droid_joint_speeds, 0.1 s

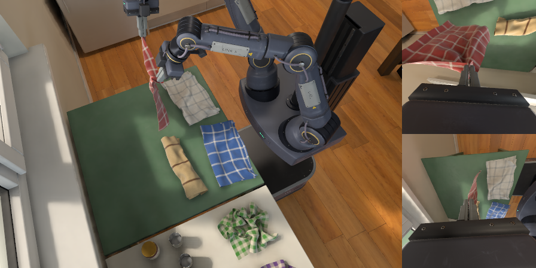R joints 30 21 43 51 -24 100 -90, 505 -339 1143, 24 20 -95, -97 3 -24, 1. L joints -66 46 -45 52 14 72 19, 520 -140 1119, 42 -27 -87, 23 96 -18, 3. Torso joints 405. Base. Camera 651 490 1867, -19 -44 -88, -90 44 -3

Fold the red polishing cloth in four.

[-0.19, 0.10, -0.06, -0.22, -0.17, 0.27, 0.04, 1.00, -0.06, 0.00, 0.01, 0.15, 0.00, -0.09, 0.03, 1.00, 0.000, 0.000, 0.000, 0.00]
